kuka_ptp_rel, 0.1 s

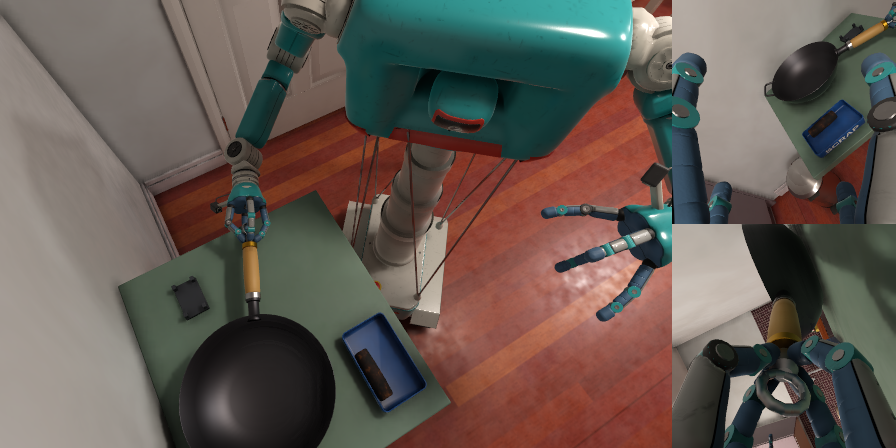R joints -33 21 6 108 137 -31 135, 334 -367 68, 94 34 0, -33 89 -33, 12, tips 0 -13 121, 13 0 122, 0 12 121, -13 0 122. L joints 26 42 3 138 80 -72 97, 394 160 371, 46 -82 -34, -84 -52 13, 126, tips 0 73 123, 73 0 123, 0 -73 123, -73 0 123. Torso joints 536. Camera 643 -123 881, -42 -7 -90, -20 98 1

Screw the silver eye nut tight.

R: PTP_REL {A1 -0.05, A2 -0.23, A3 0.32, A4 -0.06, A5 -0.36, A6 -0.39, A7 -0.97}
R: GRIP(0.0)
R: SET_thumb({thumb_x 0.0, thumb_y -9.6, thumb_z 5.5})
R: SET_index({index_x 14.0, index_y 0.5, index_z 9.5})
R: SET_middle({middle_x 0.0, middle_y 12.5, middle_z 8.0})
R: SET_ring({ring_x -13.5, ring_y 0.5, ring_z 9.0})
